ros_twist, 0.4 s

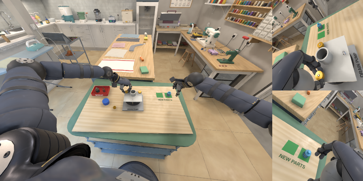R 666 -67 163, 0 0 -100, 97 26 0, 59, tips 14 9 124, 24 84 126, 6 83 125, -10 40 66, -21 39 59. L 551 287 133, 0 0 -100, -71 71 0, 16, tips 15 -31 124, 24 -62 125, 5 -62 125, -10 -43 56, -22 -42 51. Base. Head 22 46. Camera 125 31 647, 65 26 -72, 38 -93 0

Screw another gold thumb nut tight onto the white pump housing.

right_twist: {linear: {x: 0.000, y: 0.000, z: 0.000}, angular: {x: 0.00, y: 0.00, z: 0.00}}
right_gripper: {position: 0.059}
right_thumb: {thumb_x: 0.000, thumb_y: 0.000, thumb_z: 0.000}
right_index: {index_x: 0.000, index_y: 0.000, index_z: 0.000}
right_middle: {middle_x: 0.000, middle_y: 0.000, middle_z: 0.000}
right_ring: {ring_x: 0.000, ring_y: 0.000, ring_z: 0.000}
right_little: {little_x: 0.000, little_y: 0.000, little_z: 0.000}
left_twist: {linear: {x: -0.001, y: -0.001, z: 0.007}, angular: {x: 0.00, y: 0.00, z: 0.78}}
left_gripper: {position: 0.024}
left_thumb: {thumb_x: 0.000, thumb_y: 0.030, thumb_z: 0.004}
left_index: {index_x: 0.002, index_y: -0.021, index_z: 0.002}
left_middle: {middle_x: 0.000, middle_y: -0.021, middle_z: 0.001}
left_ring: {ring_x: 0.000, ring_y: 0.000, ring_z: 0.000}
left_little: {little_x: 0.000, little_y: 0.000, little_z: 0.000}
cmd_vel: {linear: {x: 0.000, y: 0.000}, angular: {z: 0.000}}
head: {pan: 0.00, tilt: 0.00}
